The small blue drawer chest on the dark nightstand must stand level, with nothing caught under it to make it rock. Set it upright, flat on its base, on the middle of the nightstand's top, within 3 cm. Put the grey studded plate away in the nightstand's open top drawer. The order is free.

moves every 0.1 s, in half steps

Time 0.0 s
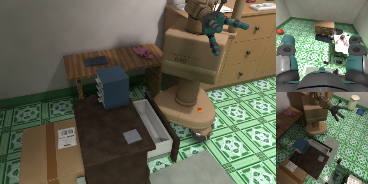C536 R586577448541529413413542474133t500420620i570540620m430540620e589488555

hold
R500504500
R500512500e500512500
R500516500e501518502
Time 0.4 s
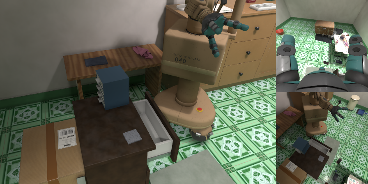C536 R586579448541529413413542474133t500420620i570540620m430540620e589488554

R500512500e503516505
hold
hold
hold
hold
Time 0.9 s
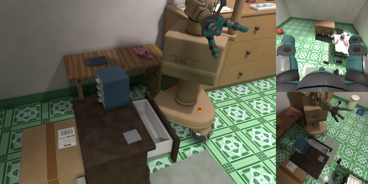C536 R586580448541529413413542474133t500420620i570540620m430540620e589490555

R479510501505504503500
R454522500510510509500
R427534501515516512500
R414542504519520515500
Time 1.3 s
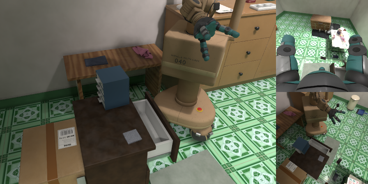C536 R576585448532538413409538484133t500420620i570540620m430540620e588491554

R405544508522522518500
R399546512522522518500
R397544514523524516500
R396544516523524516500
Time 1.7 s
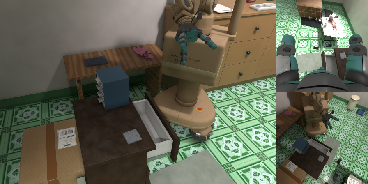C536 R555595451513554417404528503133t500420620i570540620m430540620e583492552

R398542518523524516500
R396542518521524516500
R396538518521524516500
R395536520521524516500
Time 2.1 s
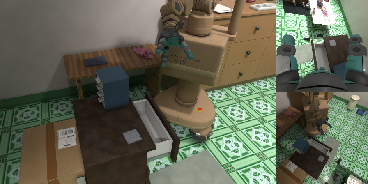C536 R534603454494565425404516522133t500420620i570540620m430540620e578494549

R393534521523524516500
R393532521523524516500
R392530523521524514500
R394528525521524514500
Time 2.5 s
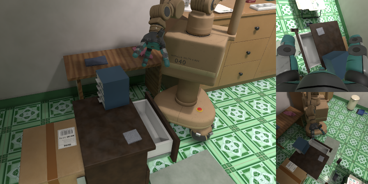C536 R512610459476574437408502538133t500420620i570540620m430540620e571497545

R393526527521524516500
R393524529521524516500
R394522532521524516500
R394522534521526516500
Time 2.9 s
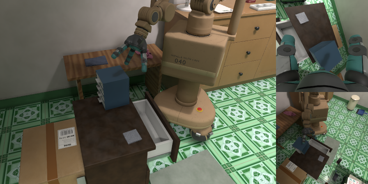C536 R490615465459578454416487552133t500420620i570540620m430540620e564502541

R396524534519526515500
R399526537519524515500
R410530534515520512500
R426532528513518512500
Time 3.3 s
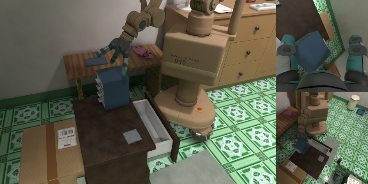C536 R471621472446579470426473562133t500420620i570540620m430540620e555508538

R450534516508512508500
R473528507505506505500
R491516504
R498506501
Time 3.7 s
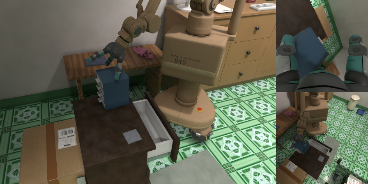C536 R465626474442578475430468564133t500420620i570540620m430540620e550514534

hold
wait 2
Rt500496498i504502498m497502498
Rt500488493i510506493m490506493
Rt500481486i516509486m484509486
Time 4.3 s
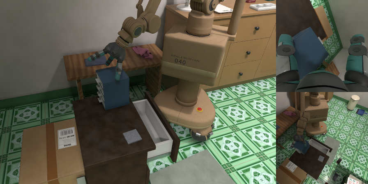C536 R465626473442578475430468564133t500413616i575543616m425543617e550514534

Rt500481484i516510484m483510484
hold
hold
hold
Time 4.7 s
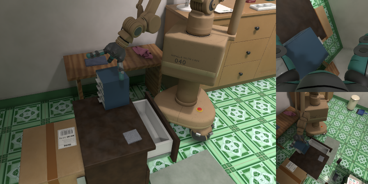C536 R465626473442578475430468564133t500399604i586550606m413550604e550514534

hold
R502510501t500502502i502501497m499500499
R502520501t500506506i499499501m503498503
R502526501t500510509i496498504m506497506
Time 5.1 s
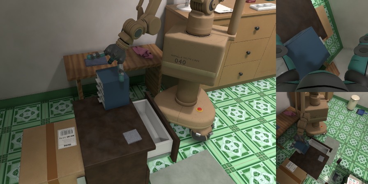C536 R466629473442577475430468564133t500401606i585549607m414550606e549515534

R502524501t500511509i494496505m508496507
R502516501t500511508
R500510500t500511507
Rt500511507i499499501m501499501
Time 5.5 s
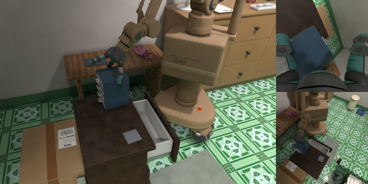C536 R466632474442578475430468564133t500412615i578545614m421546613e548517532

R500504500t500510505i497498502m504498503
R498504499500500500500t500505503i495497504m507496505
Rt500502501i493496505m510494507
Rt500502501i492496504m511493507
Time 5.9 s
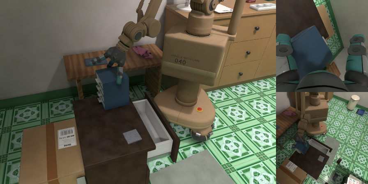C536 R466632474443578475430469564133t500412615i572542618m423544615e548517532

Rt500508504i489493506m516491509
Rt500513506i485491506m519489509
Rt500515508i485491505m519489509
R498506499t500515507
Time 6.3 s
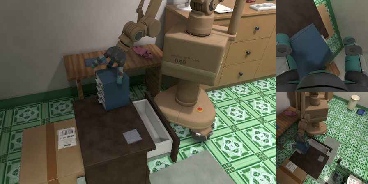C536 R466631474443578476430468564133t500411614i557533625m428542618e548517532

Rm516491507
R497506497i496498501m514491506
R497506487
R496506470m512491505
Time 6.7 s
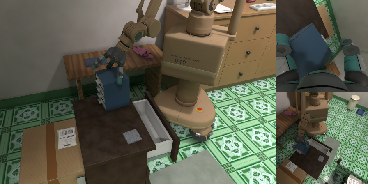C536 R466631473443578476430468564133t500411614i553530626m429541619e548517532

R495506449t501517508m512491506
R495506432t501517508m512491506
R495506418t501517508m512490506
R494506407t501517508m512490506
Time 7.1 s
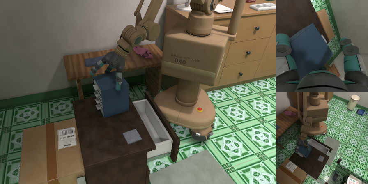C536 R465631459443578476430468563133t500412615i552530626m428542618e549521527

R495506401t501517508m512490506
R495506403t501517508m512490506
R496506416t501517508m512490506
R496506429t501516508m512490506
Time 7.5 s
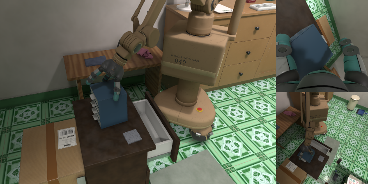C536 R465631443443578476430468564133t500412615i552530626m427542618e549528519

R498506446t501517508m512490506
R498506462t501517507m512489506
R497506479t501517507m511489506
Rt501516507m511489506
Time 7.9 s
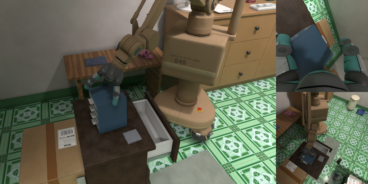C536 R465631435443578476430468563133t500413616i552530626m427542617e550532516

Rt501516507m512489507
Rt501516507m512489507
Rt501512506m509492505
R498502501t500504502m502498502
R498500501t500500499m499500500
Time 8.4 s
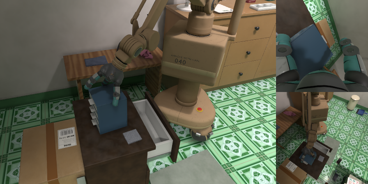C536 R465631434443578476430468564133t500412615i552530626m427542617e550532515

Rt500500499i501501500m499501499
R498496499t500499500m499501499
R498484499i502501500m498501499
R502470499t500499500i513508495m504497503
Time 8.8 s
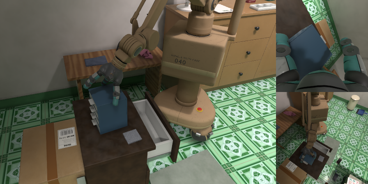C536 R464630434442578475430468564133t500410614i553531626m426543617e550531516

R518454494500498500500i511507494
R537448487504498501500i506504494
R566466476508498502500i499499496
R594492467510498503500i495497498
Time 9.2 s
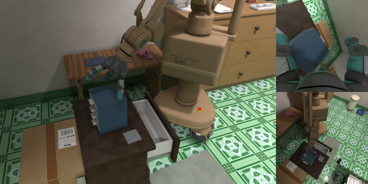C536 R471622432442578477429466562133t500409613i560535621m430541619e555525517

R607514462508498502500i493496499
R605524462505498503500i492495499
R596542457501496504500t500503501i499500500m504498501
R583558452497496503500t500507504i495497501m510494504
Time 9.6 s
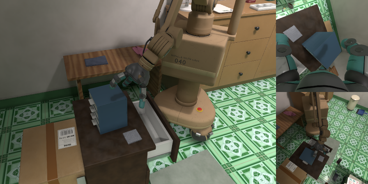C536 R493627424440577478429462560133t500410613i553531620m431540620e564526511

R558580453493498504500t500503502i499499500m502499500
R534596459490500506500t500504503i497498500m502499498
R517608469488500505500t500506503i497498499m503498497
R508612477488500505500t500509504m506496498
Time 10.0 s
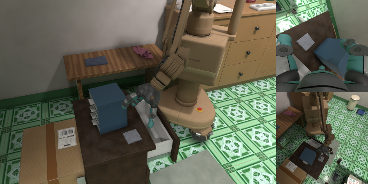C536 R501646415438573473430463561123t500415617i551529620m437536621e566540501

R499604487t500511503m508496499
R496590493495500503500t500511501m509495499
R494566498t500511500m509495500
R496544499t500511500m504498500
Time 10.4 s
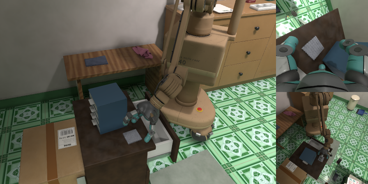C536 R501664413436571470431464563106t500429620i549529619m447531620e564556496

R498522499t500511500m504498500
Rt500511500
Rt500502500i495497500m506497500
Rt500499500i500500501m501499500
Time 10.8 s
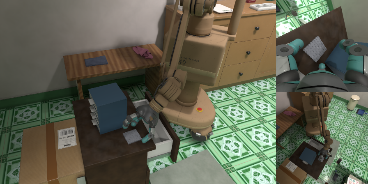C536 R501667413436571470431464563095t500440620i549528619m450529620e564559495

Rt500501500
Ri499499500m502499500
Rt500507500i493496499m508496500
Rt500501500i501500500m499500500
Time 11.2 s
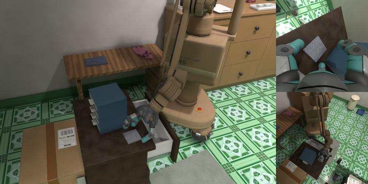C536 R501667413436571470431464563088t500443620i545526620m454526620e564559495

Rt500501500i501500500m499500500
Rt500500499i504502500m496502500
Rt500501500
hold
R499504502t500503500i496498500m504498500
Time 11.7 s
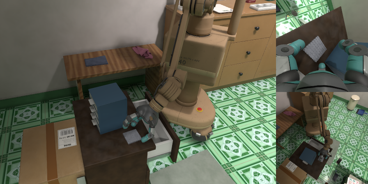C536 R501667413436571470431464563092t500443620i548528620m452528620e564559495

R499512502500502500500t500505500
R500518500
R502518499t500505500i496498500m504498500
R502510501t500505500i496497500m504497500
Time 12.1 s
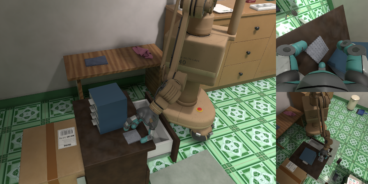C536 R501670413436571470432465564081t500449619i544525620m456525620e564561495

Rt500505500i496497500m504497500
R498506501t500505500i496497500m504497500
Rt500505500i496497500m504497500
Rt500505500i496497500m505497500
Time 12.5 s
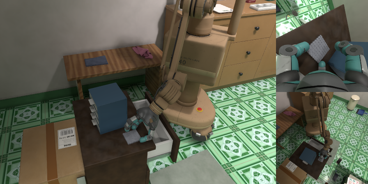C536 R501671413436571470431465564070t500455619i540523620m460523620e563562495

Rt500504500i495497500m505497500
Rt500504500i495497500m500500499
Rt500499501i495497500m499500500
Rt500499500i495497500
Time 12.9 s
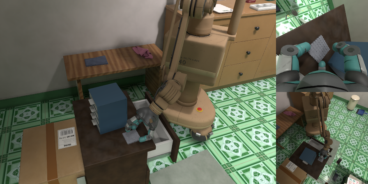C536 R501671413436571470431465564065t500457620i535520620m460523620e563562495

Ri495497500
Ri495497500
Ri495497500
Ri495497500
